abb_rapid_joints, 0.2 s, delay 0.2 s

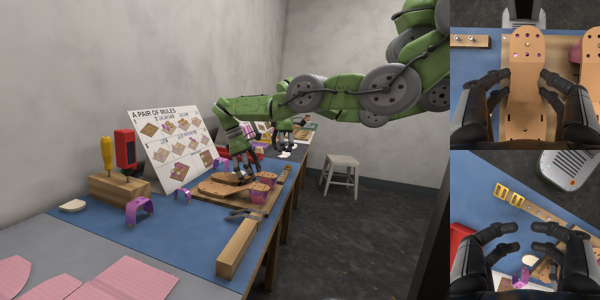R joints -2 -33 88 55 126 141 8, 450 -182 102, 1 0 -100, -50 87 0, 18, tips 19 -17 130, 18 16 131, -18 17 131, -18 -16 131. L joints -19 36 37 11 63 -141 -16, 510 14 51, -45 0 -89, 0 100 0, 46, tips 19 31 146, 18 -31 146, -18 -34 147, -18 33 147. Torso joints 707. Base. Camera 286 757 347, 39 -88 -26, -91 -42 4
T_ROB_R: MoveAbsJ [-2.3,-33.1,88.2,54.6,125.7,140.7,7.9], vmax, fine, tool0;
T_ROB_R: g_MoveTo 17.8;
T_ROB_R: Set_thumb [18.8,-17.3,130.4];
T_ROB_R: Set_index [18.4,16.5,130.6];
T_ROB_R: Set_middle [-18.4,17.1,130.5];
T_ROB_R: Set_ring [-18.4,-16.4,130.7];
T_ROB_L: MoveAbsJ [-18.6,36.3,37.1,10.8,63.4,-140.9,-15.7], vmax, fine, tool0;
T_ROB_L: g_MoveTo 45.7;
T_ROB_L: Set_thumb [18.6,31.0,146.5];
T_ROB_L: Set_index [18.4,-30.7,146.1];
T_ROB_L: Set_middle [-18.4,-34.2,146.6];
T_ROB_L: Set_ring [-18.4,33.0,146.7];
Set_torso [706.8];
Set_base [0.0,0.0,0.0];

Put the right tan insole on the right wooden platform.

T_ROB_R: MoveAbsJ [-2.3,-33.2,88.5,54.5,125.5,140.9,7.7], vmax, fine, tool0;
T_ROB_R: g_MoveTo 18.2;
T_ROB_R: Set_thumb [18.8,-17.2,130.4];
T_ROB_R: Set_index [18.4,16.8,130.7];
T_ROB_R: Set_middle [-18.4,17.4,130.7];
T_ROB_R: Set_ring [-18.4,-16.7,130.9];
T_ROB_L: MoveAbsJ [-18.7,36.1,37.5,10.9,63.8,-141.4,-15.3], vmax, fine, tool0;
T_ROB_L: g_MoveTo 43.2;
T_ROB_L: Set_index [18.4,-30.2,146.1];
T_ROB_L: Set_middle [-18.4,-33.8,146.6];
T_ROB_L: Set_ring [-18.4,32.5,146.7];
Set_torso [705.5];
Set_base [0.1,0.1,0.0];
